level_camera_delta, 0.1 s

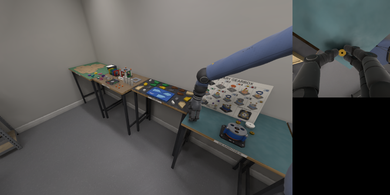R 351 589 594, 0 100 -1, -6 -1 -100, 13, tips 0 -19 176, 15 17 178, -15 18 177. Base. Camera 614, 0 56 83, 100 0 0

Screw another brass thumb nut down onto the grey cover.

R511485491500485500487t500506498i500497499m500496499 B500500500
